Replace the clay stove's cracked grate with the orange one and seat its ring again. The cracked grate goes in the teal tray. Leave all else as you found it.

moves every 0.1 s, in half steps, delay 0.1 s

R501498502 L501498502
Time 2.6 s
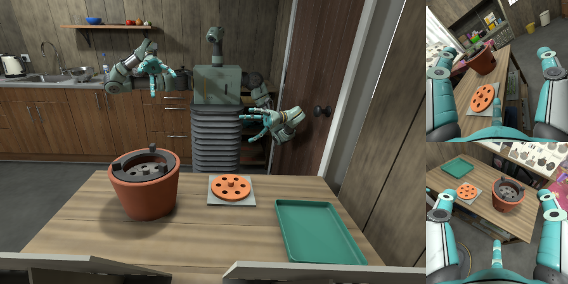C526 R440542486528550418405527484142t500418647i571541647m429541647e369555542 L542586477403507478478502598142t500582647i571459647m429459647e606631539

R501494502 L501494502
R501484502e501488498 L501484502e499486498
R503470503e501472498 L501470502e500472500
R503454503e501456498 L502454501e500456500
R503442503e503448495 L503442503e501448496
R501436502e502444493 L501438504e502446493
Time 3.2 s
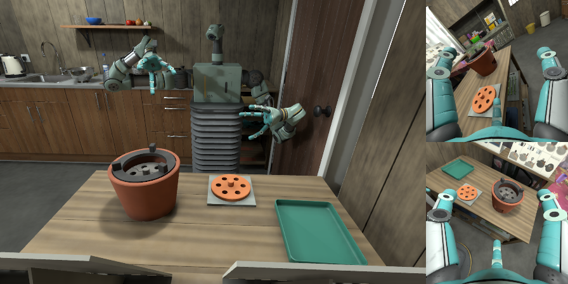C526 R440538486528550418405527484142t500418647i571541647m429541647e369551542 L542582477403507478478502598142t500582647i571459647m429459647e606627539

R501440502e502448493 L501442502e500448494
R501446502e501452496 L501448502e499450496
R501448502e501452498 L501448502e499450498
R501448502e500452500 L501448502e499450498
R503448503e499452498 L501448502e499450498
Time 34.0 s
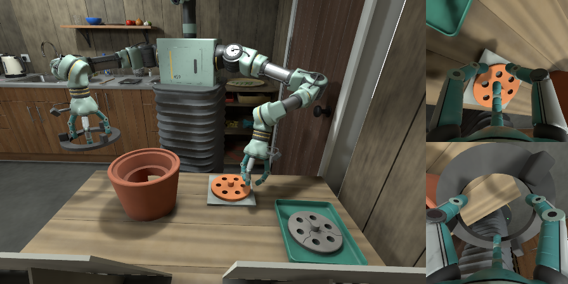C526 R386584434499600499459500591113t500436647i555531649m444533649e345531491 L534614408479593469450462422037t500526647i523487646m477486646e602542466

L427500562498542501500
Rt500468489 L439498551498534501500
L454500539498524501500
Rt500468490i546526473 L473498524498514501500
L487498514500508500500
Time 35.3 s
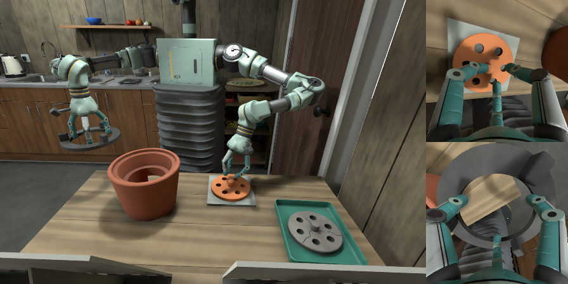C526 R386584434499600499459500591113t500436647i555532649m444533649e345531491 L519615420470592475430461440037t500526647i523487646m477486646e599547464

Rt500469491i546525473 L508526506
L510542508
Rt500470491 L508548506
L503542503t500494499i496502500m504503500
L501534502
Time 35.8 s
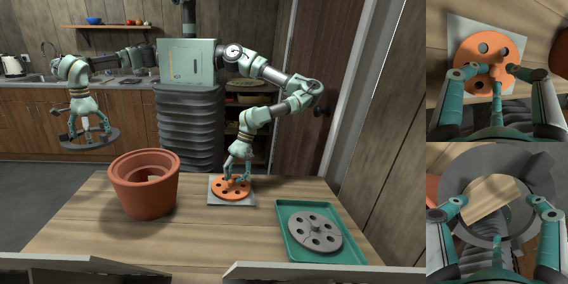C526 R386584434499600499459500591113t500436647i555532649m444533649e345531491 L520622421470592475430461440036t500526647i523487646m477486646e599549465

L499522502t500495500m504503500
Lt500496500i496502500m504502500
Rt500469490 L501502504t500496500i496502500m504502500
Rm455522473 Lt500495500i496502500m504502500
Lt500501500i496502500m501500500
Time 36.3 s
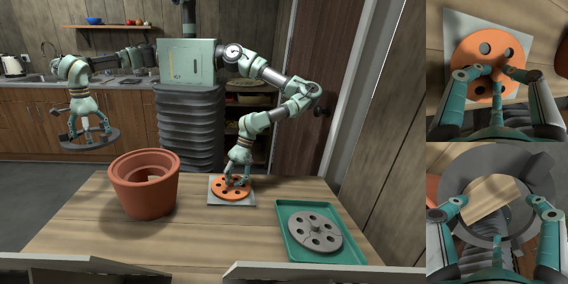C526 R386584434499600499459500591113t500436647i555532649m444533649e345531491 L520626421470592475430461440023t500519647i517490646m483490647e598551465

Lt500496498i496502498m505503498
Ri546524473m455522473 Lt500486493i485509491m517510491
Lt500480490i479512487m522513486
Li480511488m521512487
Lt500482491
hold
L499494502
L492474500
Ri547524473m455522473 L483448498
L471412493500502500500t500481490i478512486m523514485
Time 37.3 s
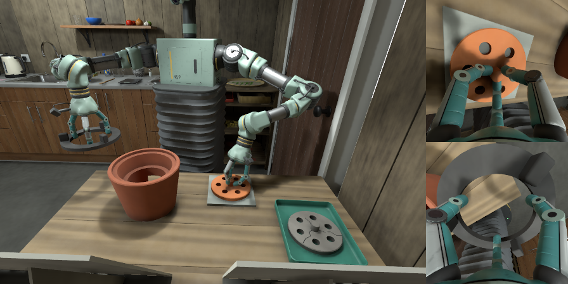C526 R386584434499600499459500591113t500436647i555532649m443533649e345531491 L519625421471592475430462440018t500516646i515491646m485491646e598551465

L466386495501502498500t500479488i475515482m526516481e486466460
L457370493t500477487i473516480m528518479e477462450
L452368492501502498500t500478487
L444374490501502498500
Ri547523473 L435380488501502498500
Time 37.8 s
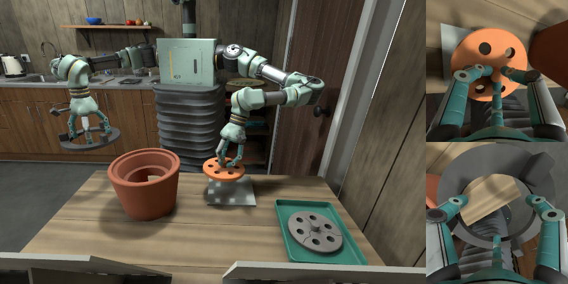C526 R386583434499600499459500591113t500436647i555532649m443533649e345531491 L511601419472593476429463441018t500516646i515491646m485491646e595544457

L422392485501502498500
L409404482503502497500
L393430478
L382454475503500497500
L373476473501500498500
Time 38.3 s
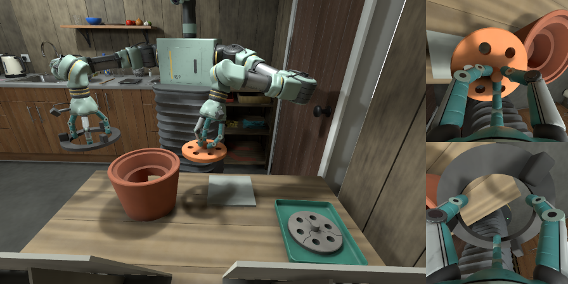C526 R386584434499600499459500591113t500436647i555532649m443533649e345531491 L491581414473594478427466441018t500515646i515491646m485491646e578539440

L371486472501502498500
L371494474501502498500
L373498473501502498500
L376504477
L382508477499502498500
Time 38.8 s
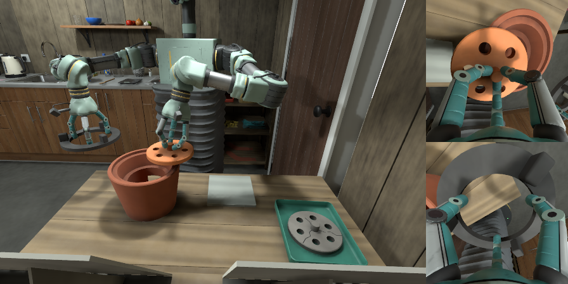C526 R386584434499600499459500591113t500436647i555532649m443533649e345531491 L462580408476595481426469441018t500515646i515491646m485491646e548538425

L404510482
L431508487
Rt500470491 L461504494
L483500498501500502500
L498498501
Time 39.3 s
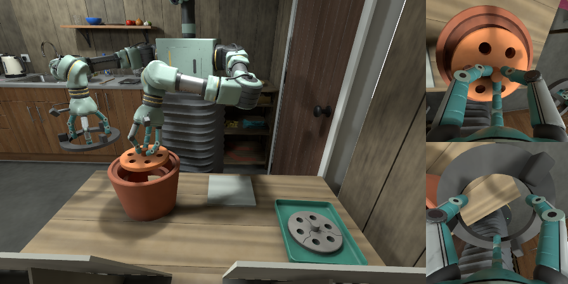C526 R385584434499600499459500591113t500436647i555532649m443533649e345531491 L444583404476595481425470441018t500515646i515491646m485491646e528538423

hold
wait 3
Ri547522473
Rm454522473 L505494503t500479488i473516480m529517478
L507494502
hold
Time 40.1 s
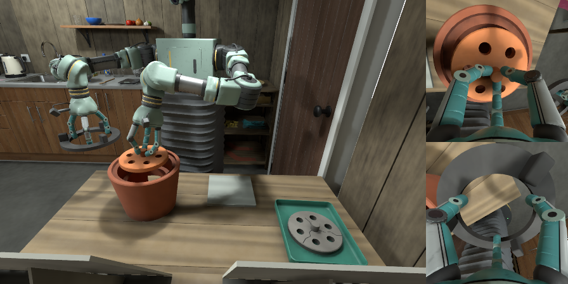C526 R385584434499600499459500591113t500436647i555532649m443533649e345531492 L444583404476595481425470441018t500515646i515491646m485491646e527538423

hold
Ri548522473
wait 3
L501516502499500496500
Rm455523473 L499538502498500492500
L499558502
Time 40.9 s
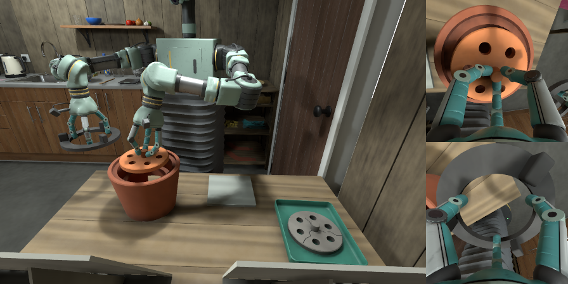C526 R385584434499600499459500591113t500436647i555532649m443532650e345531491 L444585404477596481425470441018t500515646i515491646m485491646e527538423

L499560502e491526506
L502558501e498526507
L502550501e498524507
L505538503
L503526503
